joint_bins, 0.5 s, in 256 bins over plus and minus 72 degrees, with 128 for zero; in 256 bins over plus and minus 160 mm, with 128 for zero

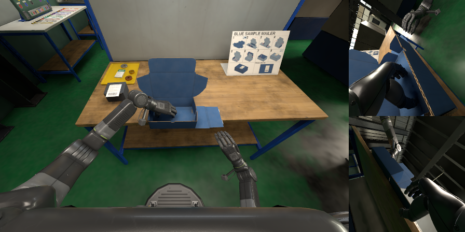R joints -12 2 23 78 133 -72 -159, 389 -246 822, 96 23 -14, -1 54 84, 41, tips 15 19 125, 21 75 125, 4 75 126, -12 76 121, -27 77 109. L joints 41 23 -44 88 63 -66 -57, 503 51 868, 32 -2 -95, -1 100 -2, 72, tips 14 -2 124, 20 -90 126, 4 -89 125, -12 -91 122, -27 -93 108. Torso joints 343. Base. Head 0 52. Camera 67 1 1428, 61 0 -79, 0 -100 0

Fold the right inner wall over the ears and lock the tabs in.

145 130 128 102 127 122 120 109 128 128 128 128 128 128 128 128 128 128 128 128 128 128 128 128 128 128 128 128 128 128 179 128 132 128 128 127 128 128 128 128 128 128 128 128 128 128 128 128 128 128 128 128
